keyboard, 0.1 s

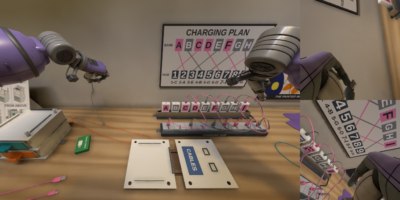R 388 189 333, 60 79 -8, 26 -10 96, 14, tips 15 26 124, 15 67 125, 6 43 74, -10 40 66. L -255 204 491, -40 79 47, -76 1 -65, 4, tips 18 -33 106, 18 -60 107, 7 -45 63, -10 -43 56. Base. Head 0 33. Camera 440, 0 54 84, 100 0 0

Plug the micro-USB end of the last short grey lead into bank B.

L> d7 r26 s4 i2 e3 j2 x4 thumb 0 2 1 index 0 -2 1
